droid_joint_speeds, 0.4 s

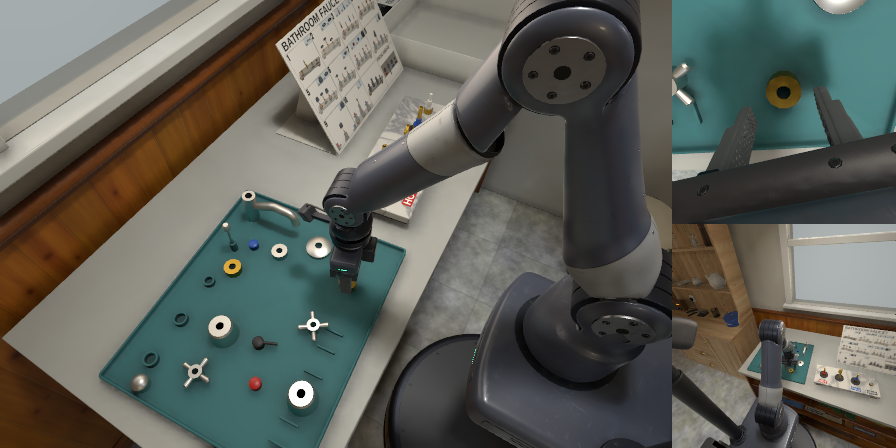R joints -9 37 104 1 39 -9, 438 59 56, 0 1 -100, 30 -95 -1, 55. Torso joints 498. Base. Camera 250 404 749, 31 -50 -81, -86 -51 -2

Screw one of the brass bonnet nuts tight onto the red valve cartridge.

[-0.01, 0.02, 0.01, -0.01, -0.05, -0.17, 0.50, 0.000, 0.000, 0.000, 0.000]
